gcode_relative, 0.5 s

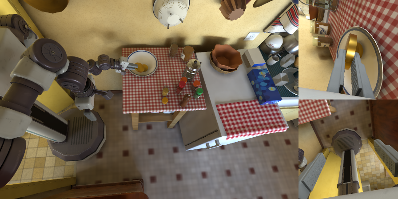R 424 -138 1239, 0 0 -100, 0 -100 0, 104. L 615 243 931, 87 15 -47, -46 -10 -88, 13. Camera 583 -387 1856, 9 39 -92, 99 -7 7

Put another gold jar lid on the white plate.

T1 G91 G1 X0.1 Y0.4 Z0.0
T2 G91 G1 X41.4 Y84.4 Z-8.9 A0.1 B5.8 C8.1 S8.5
